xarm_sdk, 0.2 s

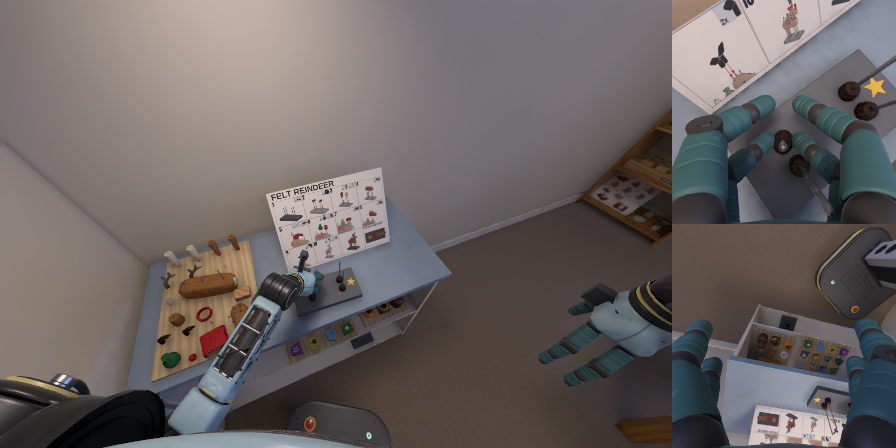R 303 -381 305, 0 1 -100, -71 71 1, 112, tips 19 -66 131, 19 66 131, -19 66 131, -19 -66 131. L 478 144 83, 62 -12 -78, -19 -98 1, 13, tips 19 14 131, 19 -15 131, -19 -15 131, -19 14 131. Base. Camera 130 10 727, 67 10 -73, 14 -99 0
right.set_servo_cartesian([302.7, -381.0, 305.1, 179.6, 0.3, -135.0])
right.set_gripper_position(850)
right.move_thumb(18.6, -65.9, 131.1)
right.move_index(18.6, 65.8, 131.2)
right.move_middle(-18.6, 65.8, 131.2)
right.move_ring(-18.6, -65.7, 131.2)
left.set_servo_cartesian([477.9, 144.0, 82.7, 179.6, -39.0, -10.5])
left.set_gripper_position(97)
left.move_thumb(18.6, 14.2, 131.1)
left.move_index(18.6, -14.8, 130.9)
left.move_middle(-18.6, -15.2, 131.1)
left.move_ring(-18.6, 14.4, 131.2)
base.move(0.0, 0.0, 0.0)

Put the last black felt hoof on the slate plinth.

right.set_servo_cartesian([302.7, -380.9, 305.2, 179.6, 0.2, -135.0])
right.move_thumb(18.6, -65.8, 131.2)
right.move_index(18.6, 65.7, 131.2)
right.move_middle(-18.6, 65.7, 131.2)
left.set_servo_cartesian([477.9, 143.9, 82.7, 179.6, -39.0, -10.4])
left.set_gripper_position(122)
left.move_thumb(18.6, 17.2, 131.1)
left.move_index(18.6, -16.8, 130.9)
left.move_middle(-18.6, -8.2, 128.1)
left.move_ring(-18.6, 9.4, 128.2)
